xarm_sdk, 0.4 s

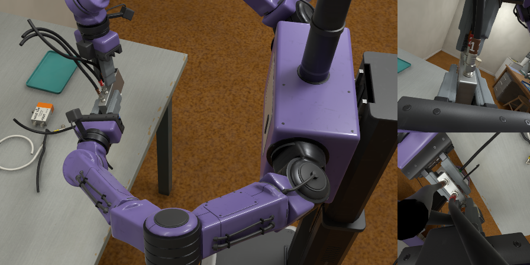R 509 -18 1154, -14 16 -98, 84 -50 -20, 11. L 500 1 1109, -4 -100 0, -97 4 25, 24. Camera 231 833 2049, 4 -63 -78, -99 -11 4
right.set_servo_cartesian([509.3, -18.3, 1153.5, -168.4, -3.8, 58.8])
right.set_gripper_position(96)
left.set_servo_cartesian([499.7, 1.5, 1108.7, 89.3, -75.3, -1.4])
left.set_gripper_position(217)

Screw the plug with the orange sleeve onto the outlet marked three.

right.set_servo_cartesian([510.2, -17.7, 1153.3, -165.4, -10.7, 89.4])
right.set_gripper_position(211)
left.set_servo_cartesian([499.9, 1.7, 1109.5, 89.7, -75.3, -1.6])
left.set_gripper_position(4)
